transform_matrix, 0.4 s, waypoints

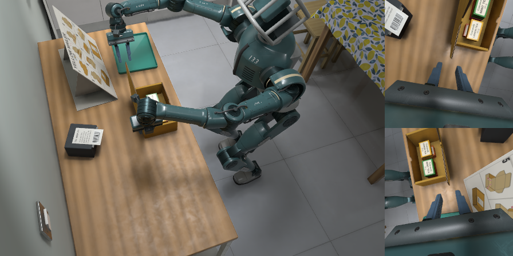R 610 -202 985, 0 49 -87, 100 -2 -1, 32. L 622 192 989, -1 -25 -97, -100 2 1, 33. Base. Camera 770 920 2120, -24 -50 -83, -94 34 6
right matrix: 0.018 1.000 0.003 0.610 0.874 -0.017 0.485 -0.202 0.485 -0.006 -0.874 0.985; gripper: 0.032
left matrix: -0.015 -1.000 -0.015 0.622 -0.967 0.018 -0.255 0.192 0.255 0.010 -0.967 0.989; gripper: 0.033
base: 0.000 0.000 0.000

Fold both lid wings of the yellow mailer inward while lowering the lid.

right matrix: 0.002 1.000 0.014 0.614 0.874 -0.008 0.485 -0.148 0.485 0.011 -0.874 0.979
left matrix: -0.017 -1.000 0.000 0.619 -0.967 0.016 -0.254 0.140 0.254 -0.005 -0.967 0.983
